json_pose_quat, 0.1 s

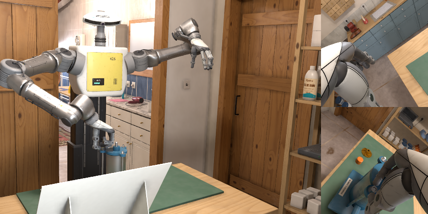R 525 -195 183, 0 -1 -100, 0 100 -1, 8, tips 17 34 123, 18 68 124, 7 46 80, -11 43 72. L 520 339 554, 0 0 -100, -100 0 0, 104, tips 9 10 133, 25 -112 135, 7 -113 135, -11 -113 131. Base. Camera 1878 -830 626, -81 56 -16, 56 83 4
{"right": {"position": [0.525, -0.195, 0.183], "rotation": [0.001, 0.002, -1.000, 0.003], "gripper": 0.008, "thumb": [0.017, 0.034, 0.123], "index": [0.018, 0.068, 0.124], "middle": [0.007, 0.046, 0.080], "ring": [-0.011, 0.043, 0.072]}, "left": {"position": [0.520, 0.339, 0.554], "rotation": [0.000, 0.707, -0.707, -0.001], "gripper": 0.104, "thumb": [0.009, 0.010, 0.133], "index": [0.025, -0.112, 0.135], "middle": [0.007, -0.113, 0.135], "ring": [-0.011, -0.113, 0.131]}, "base": [0.000, 0.000, 0.000]}

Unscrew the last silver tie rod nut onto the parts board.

{"right": {"position": [0.527, -0.195, 0.183], "rotation": [0.001, 0.002, -1.000, -0.001], "thumb": [0.017, 0.033, 0.123], "middle": [0.006, 0.047, 0.079]}, "left": {"position": [0.522, 0.340, 0.553], "rotation": [0.001, 0.707, -0.707, 0.000]}}
